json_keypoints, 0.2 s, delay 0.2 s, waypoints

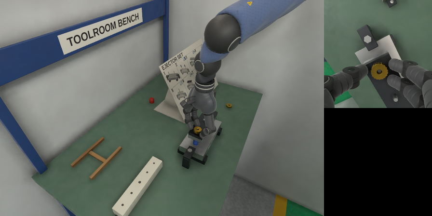R 647 -209 143, -1 0 -100, 92 -39 -1, 34, tips 0 -29 177, 15 27 178, -15 28 178. Base. Camera 419 265 655, 50 -59 -63, -77 -64 -1
{"arm": {"points": [648.5, -208.9, 262.7, 622.4, -198.5, 143.0, 672.3, -219.4, 142.5], "thumb": [0.0, -29.0, 176.7], "index": [15.2, 27.5, 178.0], "middle": [-15.2, 27.7, 177.6]}, "base": [0.0, 0.0, 0.000]}

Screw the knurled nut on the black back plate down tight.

{"arm": {"points": [648.6, -209.2, 262.8, 629.0, -200.7, 143.0, 665.6, -217.2, 142.6], "thumb": [0.0, -20.5, 176.7], "index": [15.2, 19.4, 178.0], "middle": [-15.2, 21.2, 177.6]}, "base": [0.0, -0.1, 0.000]}
